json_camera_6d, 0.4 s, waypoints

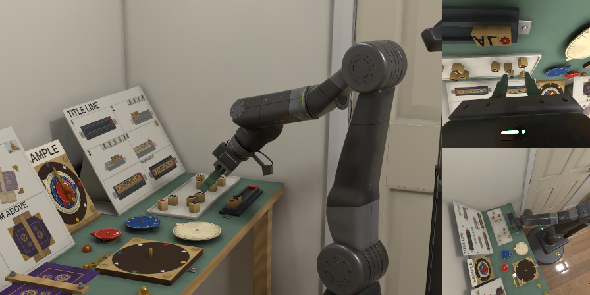R -37 96 1682, -64 69 34, -24 24 -94, 36. Base. Camera 584, 0 -97 -25
{"arm": {"position": [-0.037, 0.096, 1.682], "rotation": [0.733, 0.680, -0.019, -0.244, 0.237, -0.941], "gripper": 0.036}, "base": [0.000, 0.000, 0.000]}

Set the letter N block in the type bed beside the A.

{"arm": {"position": [-0.067, 0.105, 1.675], "rotation": [0.565, 0.760, -0.321, -0.661, 0.183, -0.728], "gripper": 0.036}, "base": [0.000, 0.000, 0.000]}
